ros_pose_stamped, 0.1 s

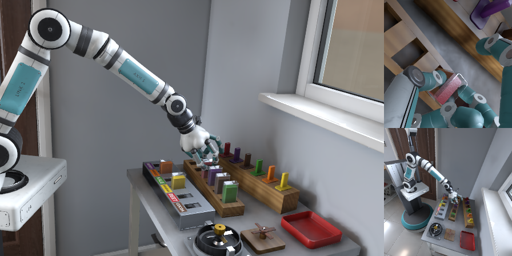R 638 265 85, 51 22 -83, 40 -92 0, 25, tips 0 -18 147, 63 -21 147, 13 18 148, -13 18 147, 20 7 93. Base. Camera 627 -880 559, -5 95 -30, 99 7 8
pose: {position: {x: 0.6379, y: 0.2645, z: 0.0854}, orientation: {x: -0.937, y: -0.197, z: -0.282, w: 0.058}}
gripper: {position: 0.0249}
thumb: {thumb_x: 0.0000, thumb_y: -0.0175, thumb_z: 0.1470}
index: {index_x: 0.0628, index_y: -0.0207, index_z: 0.1469}
middle: {middle_x: 0.0127, middle_y: 0.0180, middle_z: 0.1477}
ring: {ring_x: -0.0126, ring_y: 0.0178, ring_z: 0.1474}
little: {little_x: 0.0199, little_y: 0.0065, little_z: 0.0932}
base: {forward: 0.0000, left: 0.0000, turn_left: 0.000}

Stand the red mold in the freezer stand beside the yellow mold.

pose: {position: {x: 0.6380, y: 0.2644, z: 0.0857}, orientation: {x: -0.937, y: -0.197, z: -0.282, w: 0.058}}
gripper: {position: 0.0099}
thumb: {thumb_x: 0.0000, thumb_y: -0.0063, thumb_z: 0.1405}
index: {index_x: 0.0631, index_y: -0.0209, index_z: 0.1469}
middle: {middle_x: 0.0081, middle_y: 0.0106, middle_z: 0.1441}
ring: {ring_x: -0.0080, ring_y: 0.0101, ring_z: 0.1435}
little: {little_x: 0.0202, little_y: 0.0064, little_z: 0.0940}
